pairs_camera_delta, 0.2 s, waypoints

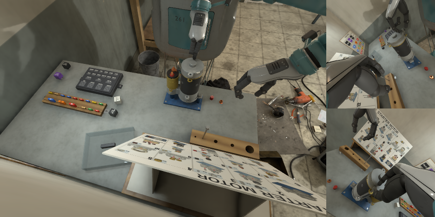R 124 -210 609, 3 53 85, -30 81 -50, 9, tips 15 29 124, 15 65 125, 6 43 74. L 266 -47 493, 4 52 85, 100 0 -4, 36, tips 15 -21 124, 24 -72 125, 6 -72 125. Base. Camera 668, -4 -52 -85

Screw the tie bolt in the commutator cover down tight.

R: position x=+0 y=+1 z=+1 rotation rx=-0.7 ry=-11.3 rz=-18.3 grip=+1 thumb thumb_x=+0 thumb_y=+0 thumb_z=+0 index index_x=+1 index_y=+0 index_z=+0 middle middle_x=+0 middle_y=+0 middle_z=-1 | L: position x=+0 y=+1 z=+1 rotation rx=+0.0 ry=-0.3 rz=-0.2 grip=+1 thumb thumb_x=+0 thumb_y=+0 thumb_z=+0 index index_x=+0 index_y=+0 index_z=+0 middle middle_x=+0 middle_y=+0 middle_z=+0 | base forward=-1 left=+0 turn_left=+0.0
